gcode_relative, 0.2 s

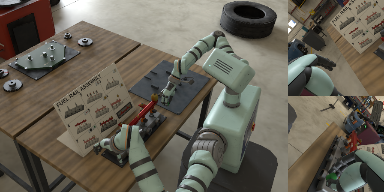R 361 -98 130, 0 -1 -100, 26 97 -1, 8, tips 13 29 104, 20 49 105, 5 49 105. L 359 424 273, 0 0 -100, -100 0 0, 81, tips 13 10 103, 18 -89 104, 3 -89 105. Base. Camera -67 970 1170, 35 -67 -66, -87 -49 3

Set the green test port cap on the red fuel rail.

T1 G91 G1 X13.2 Y43.5 Z14.4 A0.0 B0.1 C0.2 S0.0
T2 G91 G1 X0.1 Y0.4 Z-0.2
